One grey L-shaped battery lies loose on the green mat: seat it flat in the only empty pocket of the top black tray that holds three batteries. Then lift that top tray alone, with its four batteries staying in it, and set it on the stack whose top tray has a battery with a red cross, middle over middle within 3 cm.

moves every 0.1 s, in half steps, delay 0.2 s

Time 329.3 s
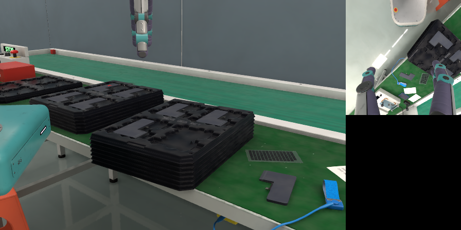C518 R489515384500600500493500600106t500437622i510562623m490562623e425445395

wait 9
R503502501500502500500
R514510501500512500500
R529522502498526501500
R548538503497542499500
R563548506496556497500
R570554507496564497500
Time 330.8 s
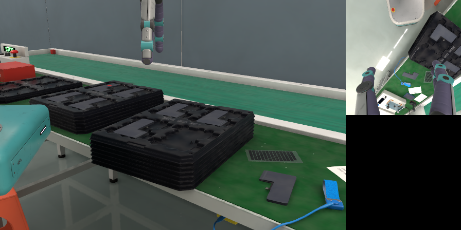C518 R493518384500600499507501600106t500437622i510562623m490562623e429447394

R575556507496566497500
R575558507495566496500
R575558507495566496500
R575556507497566495500
R576558506496566493500
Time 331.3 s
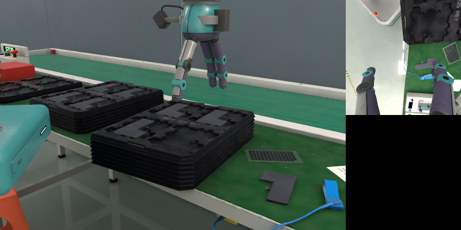C518 R513533386500600495563504578106t500437622i510562623m490562623e448457394

R576562506496566493500
R575566507496564493500
R572574506498556492500
R565576505499544494500
R546562504500530496500
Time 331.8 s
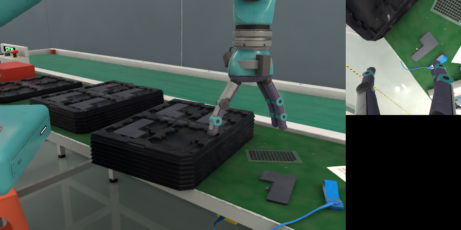C518 R531549388500600492595503532106t500437622i510562623m490562623e467478395

R529544502500518496500
R514522501
hold
R502500499
hold
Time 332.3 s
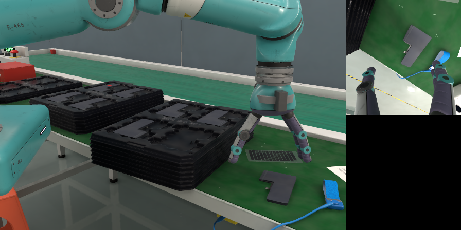C518 R542563389501600491600500507106t500437622i510562623m490562623e476500396

hold
R502522499
R502544499
R503550496
R501546497
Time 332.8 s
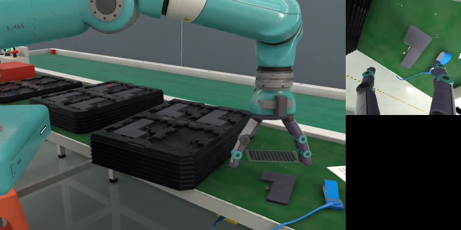C518 R542566388501600491600499507106t500437622i510562623m490562623e476501396

R500540500
R498532501
R483520502
R467508507
R459502509
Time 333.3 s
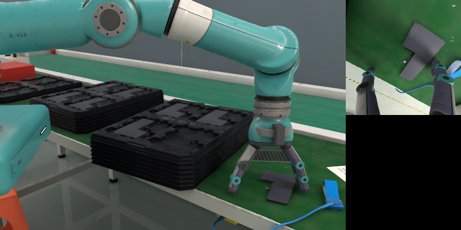C518 R542577388501600491600500507106t500437622i510562623m490562623e477506395

R461500508
R475500505
hold
Ri500498501
hold
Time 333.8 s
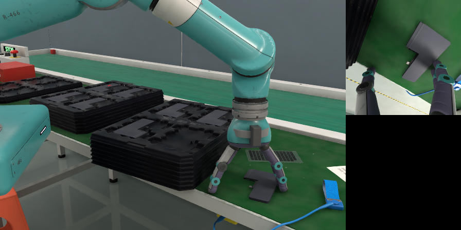C518 R534578390502600491600499507106t500437622i510564623m490562623e474492396

Ri500499500
hold
Rt500501500i500499500m500499500
R500490500t500509500i500491500m500491500
R501474502500502500500t500512500i500488500m500488500
R508466502502514499500t500511500i500489500m500489500
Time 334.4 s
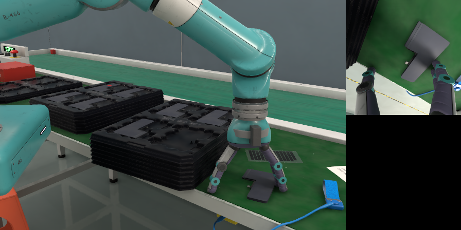C518 R534578390501600491600499507106t500436622i510562623m490562623e474492396

R519466506506534499500t500509499i500489499m500490499
R528472510508546498500t500507500i500489497m500490498
R533480509510552497500t500506500i500489494m500489495
R528486510508548498500t500506498i500487488m500488489
R522492506506536499500t500506496i500489488m500488487
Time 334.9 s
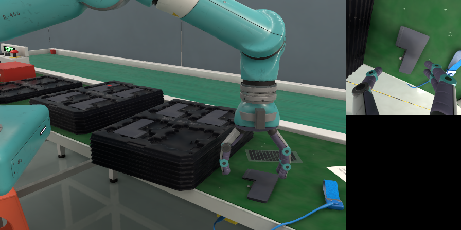C518 R537570391501600495599498485079t500452622i510545623m490546623e474493396

R514496504504520498500t500507493i500496494m500495493
R505498502502508499500t500508491i500497496m500497495
Rt500510490i500501500m500501500
Rt500511498i500496499m500496499
Rt500498502i500499499m500499499
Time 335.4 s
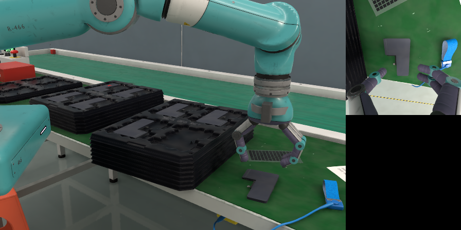C518 R542568393501600500591499458055t500462616i510532611m490532611e477501396

Rt500499499
Rt500499495m500500499
Rt500504495i500499499
Rt500508498i500494498m500494498
R500510500500502500500t500500501i500499499m500499499
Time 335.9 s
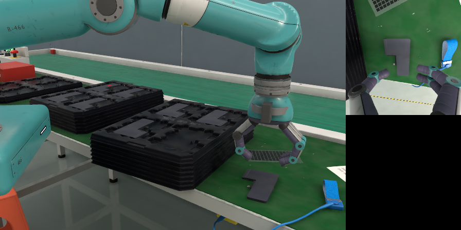C518 R542568393501600500591499458048t500467613i510529610m490530610e477501396

R498528501500506500500t500499499i500501500m500501500
R498542501500508500500
R500548500500506500500
R500548500
R500538500
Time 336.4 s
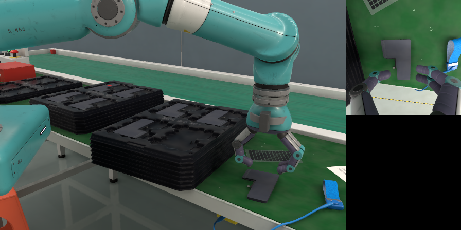C518 R542573393501600500589499455044t500470609i510528609m490529609e477503396

R500522500
R500508500
hold
hold
Rt500506500i500495500m500495500
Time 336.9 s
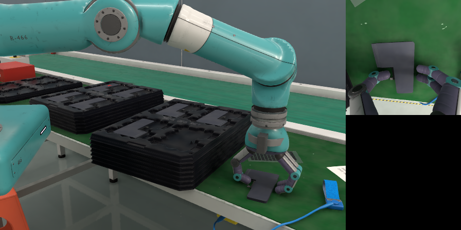C518 R542582393501600500589499454046t500469608i510529609m490530609e478508396

hold
Rt500506500
Ri500495500m500495500
Rt500498500i500495500m500495500
Rt500497500i500498500m500495500
Rt500500499m500499500
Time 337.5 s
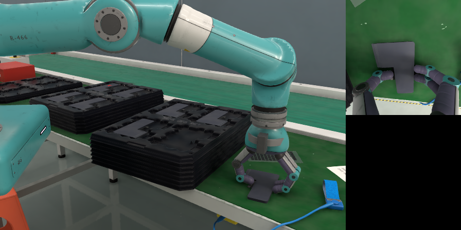C518 R542581393501600500589499454035t500475608i510524609m490524609e478508396

Rt500503499m500500499
Rt500504499i500499499
Rt500505499i500497499m500498499
hold
Rt500503500m500497500
Rm500497500
R500502500i500497500
Rm500496499
Rt500503499
R500498500
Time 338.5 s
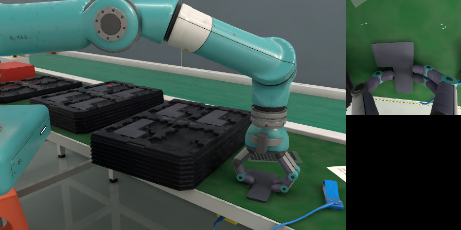C518 R542581393501600500589499454032t500476608i510522609m490522609e478508396

R500482500
R500456500
R500424500t500505499i500496499m500496499
R496404502500496500500
R491408505500480500500
R482424510501460502500t500507497i500494498m500494498
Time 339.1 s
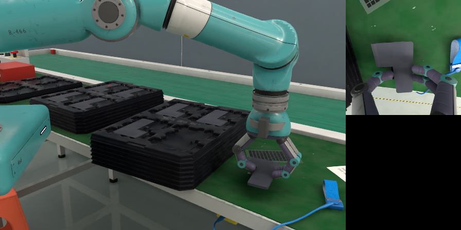C518 R542572393501600500589499454031t500476608i510521609m490521609e477502396

R477458513499446503500
R475486516499436503500
R473498517502432504500
R472498515502432504500
R474498514501434502500
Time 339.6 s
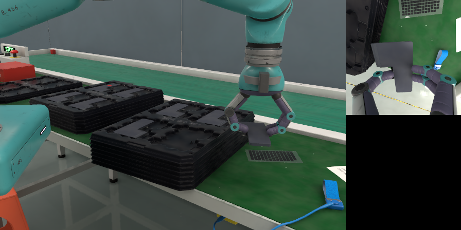C518 R537556396501600500600499492030t500476609i510521609m490521609e472487397

R473500517503432501500
R472500515504432503500
R472500515504432503500
R473500517503432501500
R475498516503434501500
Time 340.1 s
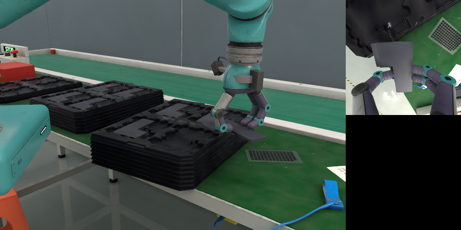C518 R530556400499600501584500554030t500476609i510521609m490521609e468479399

R474500514503434501500
R472500515503432501500
R473498517503432501500
R473500517504432503500
R474500514505432502500
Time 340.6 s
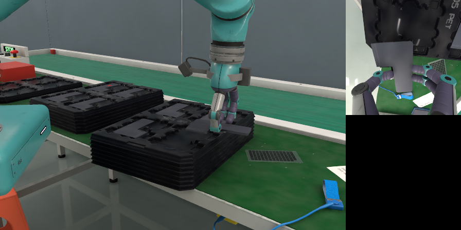C518 R523556404497600502541499591030t500476609i510521609m490521609e464473401

R474500514504432500500
R472498515504434500500
R473500517504432500500
R475500516504432500500
R472500515504434500500
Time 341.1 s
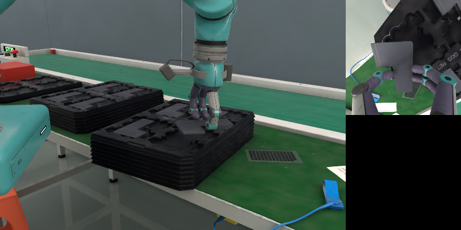C518 R515556409495600504471495595030t500476609i510521609m490521609e460468403

R468504517506434499500
R468512520504442500500
R469522519503464501500
R474526514503486501500
R486516508
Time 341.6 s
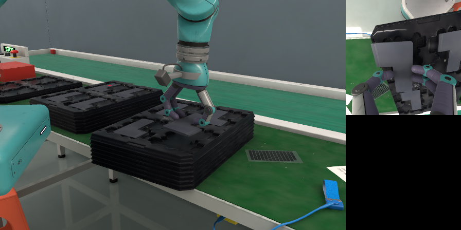C518 R507557414493600504421492560030t500476609i510521609m490521609e456464405

R496504502500500500500
hold
hold
hold
R501508502499500498500
R501514506
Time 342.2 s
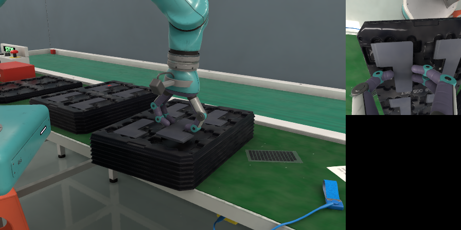C518 R503561416493600505417491555030t500476609i510521609m490521609e456464406

R501516506
R501514502502500499500
R500512500
R500510500
R500508500
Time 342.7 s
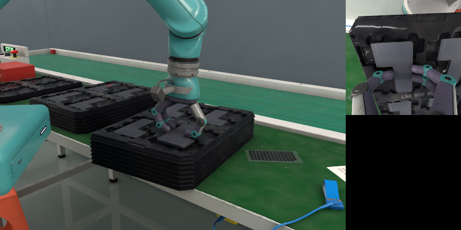C518 R503564417494600505417492555030t500476609i510521609m490521609e457465407

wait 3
Rm500495498
Rt500501500i500501499m500501499
Rt500495500i500507500m500507500
Rt500492501i500510500m500510500
Rt500490501
Rt500492501i500507500
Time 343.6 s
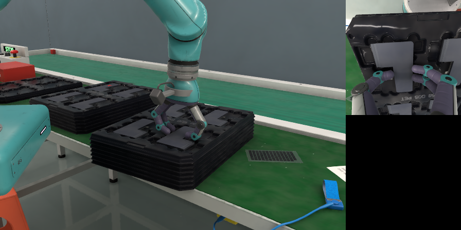C518 R503565417494600505417492555032t500476608i510522609m490522609e458466407

Rt500494501
Rt500495501i500501500
hold
Rt500497500
R502492499500504500500t500498500
